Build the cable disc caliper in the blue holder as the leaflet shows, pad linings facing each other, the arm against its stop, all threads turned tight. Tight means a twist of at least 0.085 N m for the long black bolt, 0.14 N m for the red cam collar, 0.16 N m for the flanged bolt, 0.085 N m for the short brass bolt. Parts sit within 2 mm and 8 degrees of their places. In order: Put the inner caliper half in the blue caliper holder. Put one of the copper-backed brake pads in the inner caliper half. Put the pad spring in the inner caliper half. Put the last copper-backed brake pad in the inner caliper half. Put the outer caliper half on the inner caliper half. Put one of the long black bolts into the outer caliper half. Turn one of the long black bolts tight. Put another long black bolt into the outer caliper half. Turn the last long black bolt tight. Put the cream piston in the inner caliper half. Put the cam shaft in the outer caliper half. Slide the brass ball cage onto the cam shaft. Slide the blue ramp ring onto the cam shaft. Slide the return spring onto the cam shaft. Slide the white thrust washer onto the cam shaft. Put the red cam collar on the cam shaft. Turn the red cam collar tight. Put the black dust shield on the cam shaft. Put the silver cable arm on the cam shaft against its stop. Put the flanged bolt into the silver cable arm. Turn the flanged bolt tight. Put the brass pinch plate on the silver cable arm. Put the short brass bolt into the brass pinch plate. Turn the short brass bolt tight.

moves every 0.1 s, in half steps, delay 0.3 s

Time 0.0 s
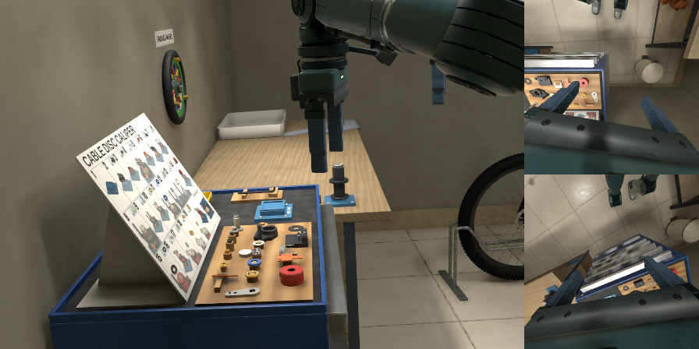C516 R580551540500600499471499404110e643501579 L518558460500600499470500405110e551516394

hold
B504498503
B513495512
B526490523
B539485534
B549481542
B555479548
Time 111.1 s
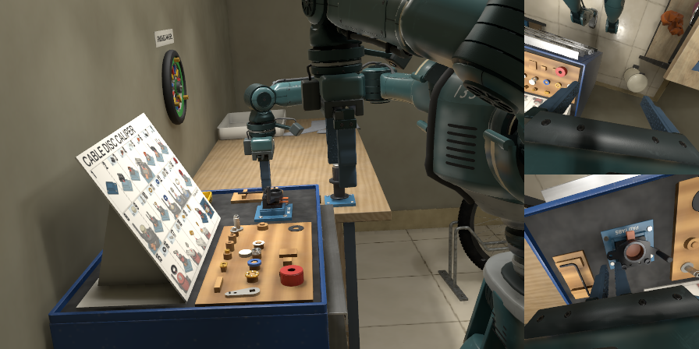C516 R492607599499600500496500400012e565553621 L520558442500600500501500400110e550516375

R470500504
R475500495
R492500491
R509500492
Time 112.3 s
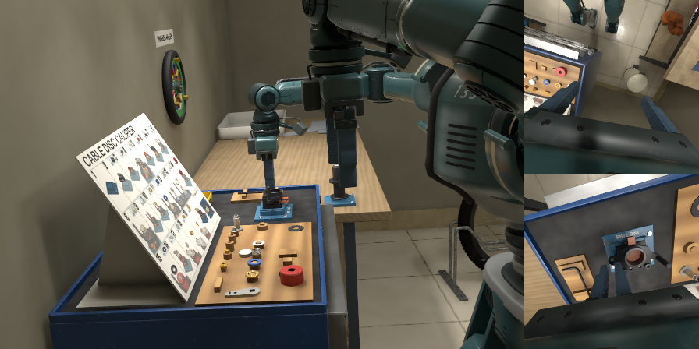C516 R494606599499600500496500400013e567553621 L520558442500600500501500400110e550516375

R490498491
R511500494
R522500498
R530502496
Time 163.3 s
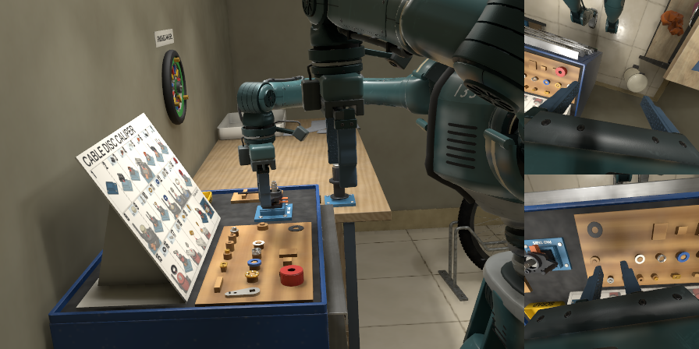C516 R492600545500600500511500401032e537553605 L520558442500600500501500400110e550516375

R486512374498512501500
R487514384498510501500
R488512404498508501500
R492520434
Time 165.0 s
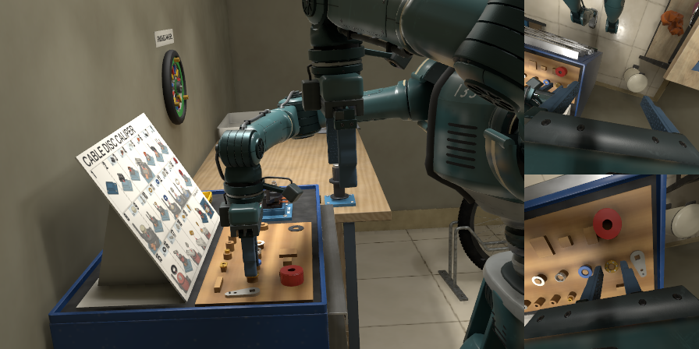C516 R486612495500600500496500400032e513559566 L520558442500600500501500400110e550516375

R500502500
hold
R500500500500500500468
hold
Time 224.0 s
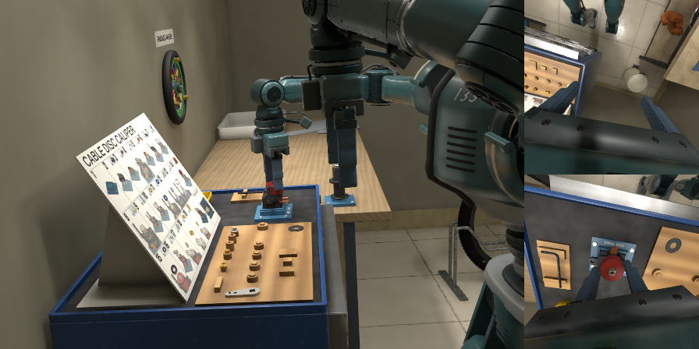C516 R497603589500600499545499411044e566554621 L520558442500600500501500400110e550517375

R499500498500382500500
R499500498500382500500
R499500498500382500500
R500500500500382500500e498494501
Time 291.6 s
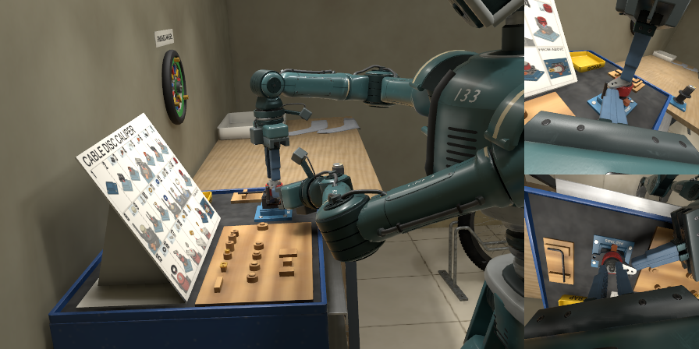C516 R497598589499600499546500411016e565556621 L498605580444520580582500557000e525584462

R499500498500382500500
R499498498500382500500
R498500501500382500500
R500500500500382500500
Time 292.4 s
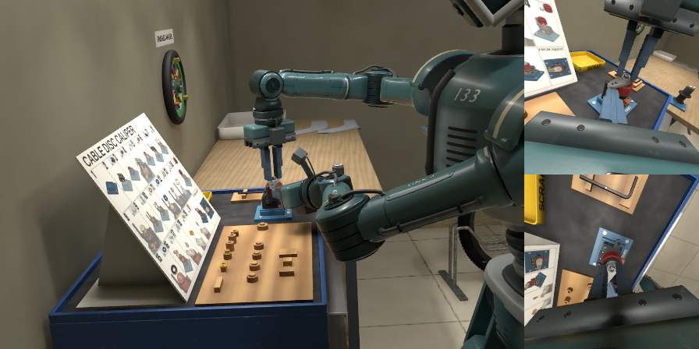C516 R496598589499600499580501560016e565555620 L498605580444520580582500557000e525584462

R501500502500566500500e501492502
R501502502500608500500
R501500502500618500500
R501500502500618500500
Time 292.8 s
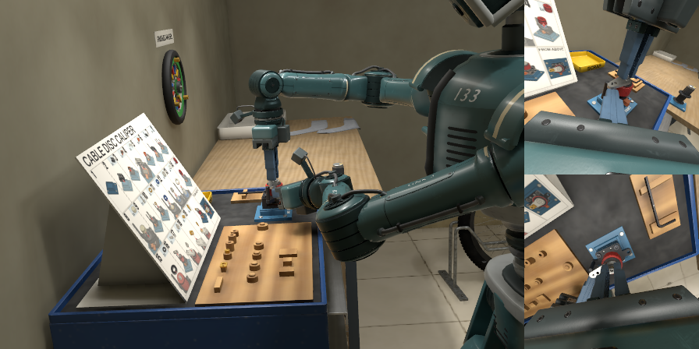C516 R496598589499600499534501594009e565556620 L498605580444520580582500557000e525584462

R501500502500618500500
R500500500500618500500
R500500500500618500500
R500500500500618500500
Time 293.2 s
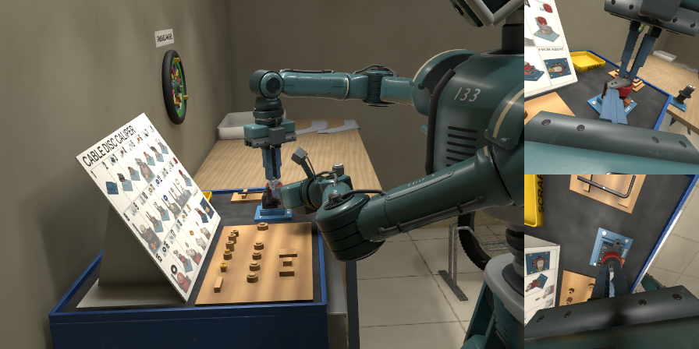C516 R496598589499600499592501539009e565555621 L498605580444520580582500557000e525584462

R502500499500618500500
R502500499500620500500e498492501
R502502499500618500500
R500500500498618501500
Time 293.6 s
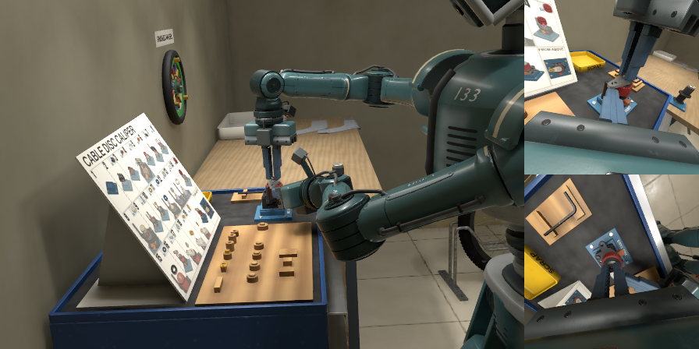C516 R497598589499600500589501455009e565556621 L498605580444520580582500557000e525584462

R500500500498618501500
R499500498500620500500
R499500498500618500500
R499500498500618500500
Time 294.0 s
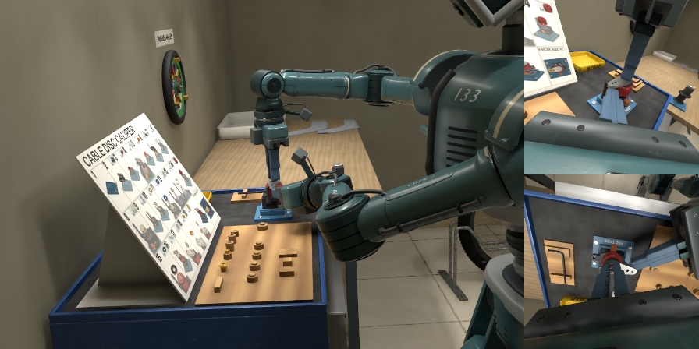C516 R497598589499600500523500403009e565555621 L498605580444520580582500557000e525584462

R499500498498618501500
R499500498498618501500
R499500498500618500500e503492503
R499500498500618500500
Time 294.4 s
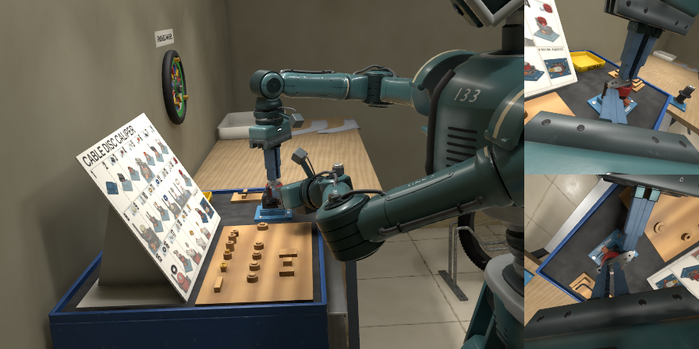C516 R497598589500600500439500420009e565555620 L498605580444520580582500557000e525584462

R498500501500618500500
R498502501500618500500
R500500500501610502500
R500500500501570502500
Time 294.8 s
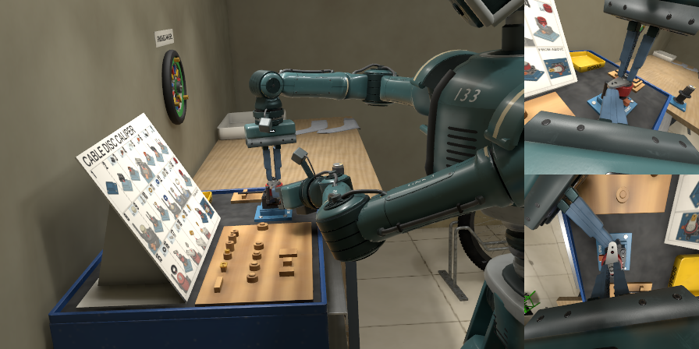C516 R497598588500600500400500495009e565555620 L498605580444520580582500557000e525584462

R500500500500526500500
hold
hold
R500500500500452500510 L506502492
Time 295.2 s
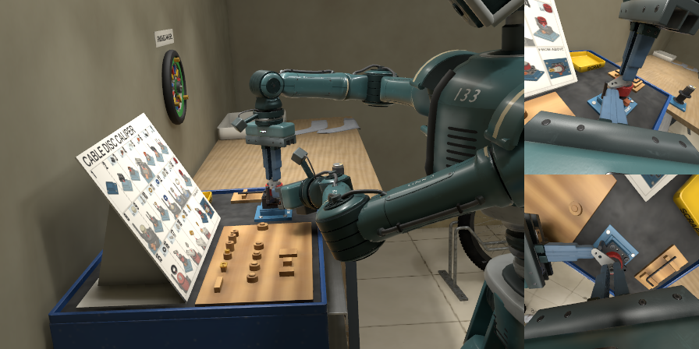C516 R496598589499600500422500563009e565555620 L498605580444520580582500557000e525584462

R500500500500402500507 L514502483
R500500500500384500500 L520500471
R500500500500382500500 L524494460
R503500500500380500500 L526476444
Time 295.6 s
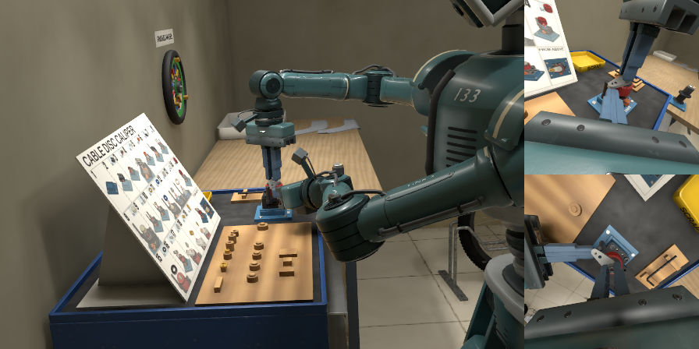C516 R496598589500600499416500554014e565555620 L498605580444520580582500557000e525584461

R503500500500382500500 L523458431500500500540
R501500502500382500500e501494502 L517446411500500500540
R500500500500382500500 L511444395500500500540
R500500500500382500500 L504452382500500500540
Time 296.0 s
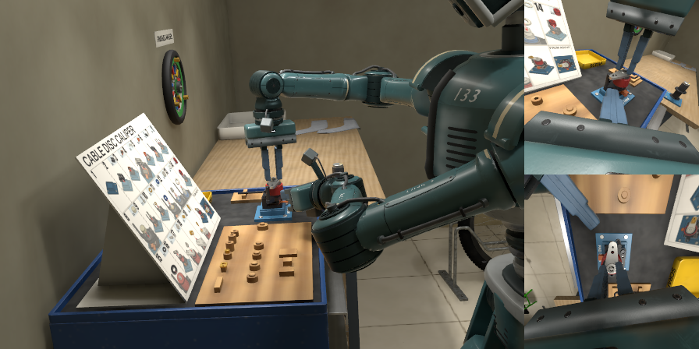C516 R497598589499600500404499471016e565556620 L503603571444521580582500557000e522584453

R500500500500382500500 L496462376500500500539
R498500501500382500500 L490468376
R498500501502380499500 L488472372
R500500500502382499500 L489480371
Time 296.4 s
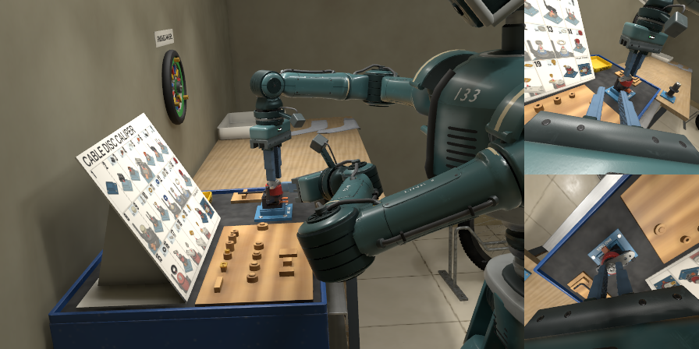C516 R497598589499600499461499408016e565555621 L506592549444521580582500557030e516579433

R500500500500382500500 L491486370
R498500501500382500500e501494502 L493494370
R498500501500382500500 L493498370
R498500501500382500500 L493500370
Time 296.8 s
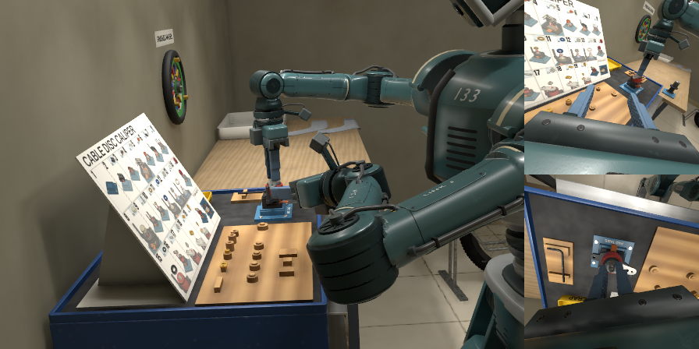C516 R497598589500600500546500411016e565556620 L504586522444521580582500557060e519572404

R500500500500382500500 L493502370
R500500500500380500500 L494502367498500501500
R500500500500382500500 L495502372
R499500498500382500500 L494500380
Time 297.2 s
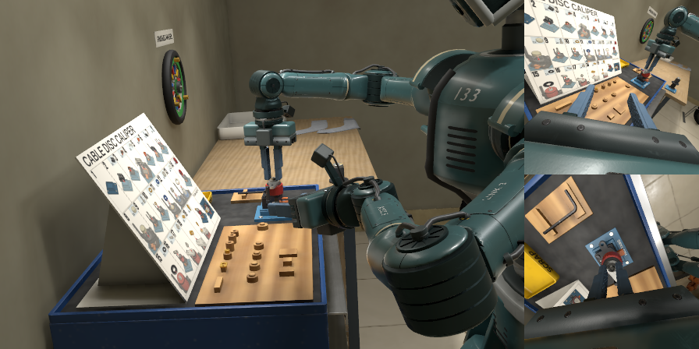C516 R496598589499600499597500477016e565555620 L503585495444521580582500557060e537566376

R499500498500382500500 L494500390
R500500500500382500500e500494500 L496502414
R500500500500398500484 L498502444
R498500501500478500500 L498502473
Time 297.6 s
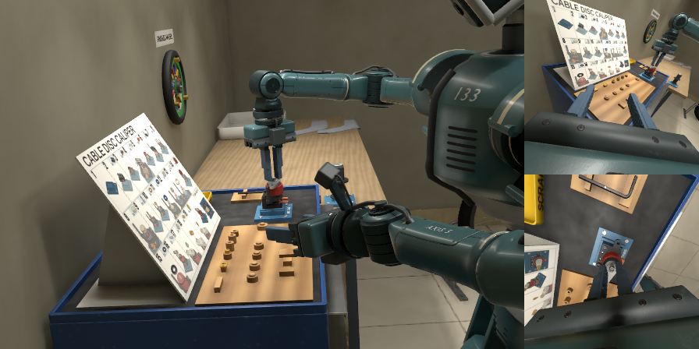C516 R496598589500600499580501560016e565556620 L502586468444521580582500557060e566559358

R500502500500566500500 L498500491
R501502502501610502500
R501502502500618500500
R501502502500618500500
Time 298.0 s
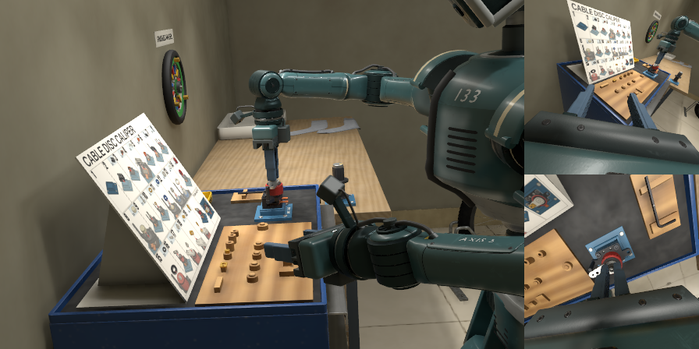C516 R496598589500600499533501595009e565555620 L502586454444521580582500557060e580557355

R501502502500618500500
R500500500500620500500
R500500500500618500500e500494500
R500502500500618500500
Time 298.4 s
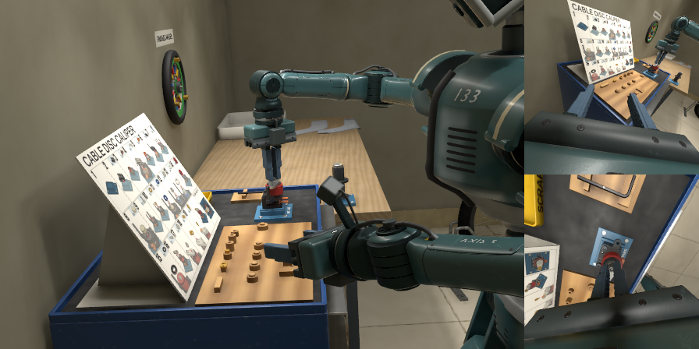C516 R496598589499600499592501539009e565555620 L501586454444521580582500557060e580557355

R500502500500618500500
R500500500500618500500
R500500500500620500500
R502502499500618500500
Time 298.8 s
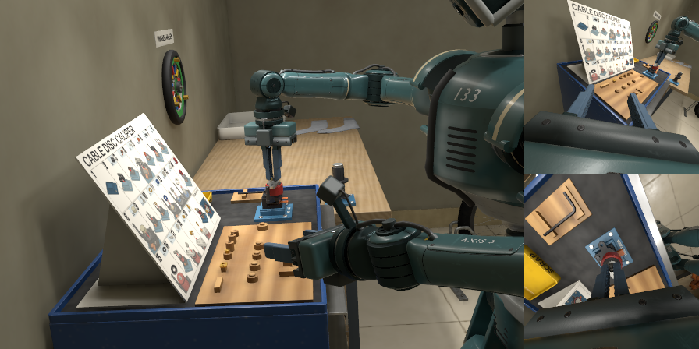C516 R497598589499600500589501454009e565555621 L501586454444521580582500557060e580557355

R502502499500618500500
R502500499498618501500
R499500498498616501500e501494502
R499502498500618500500
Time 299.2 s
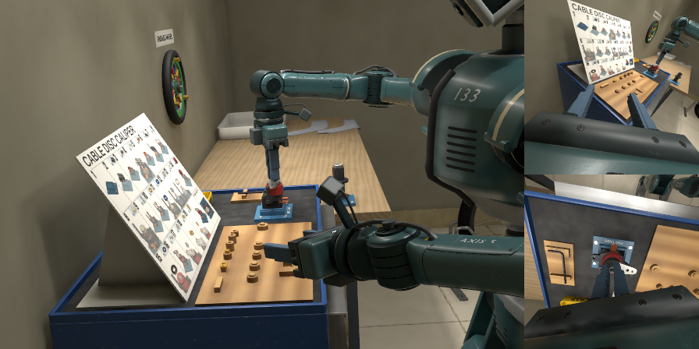C516 R497598589499600500522500402009e565555620 L501586454444521580582500557060e580557355

R499502498500618500500
R499502498500618500500
R499500498498618501500
R499500498498618501500
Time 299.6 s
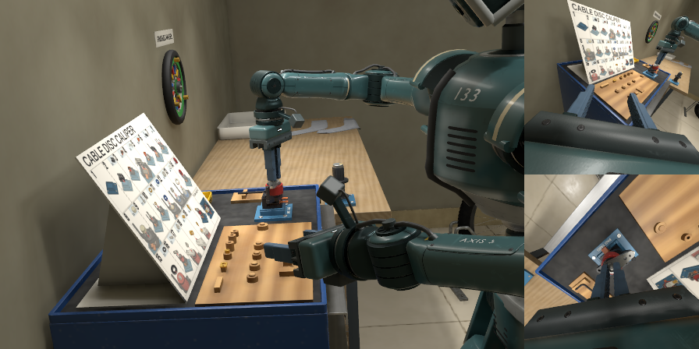C516 R497598589499600500440500420009e565555620 L501586454444521580582500557060e580557355

R498502501500618500500
R498502501500618500500e498496501
R498500501501612502500
R498500501501572502500
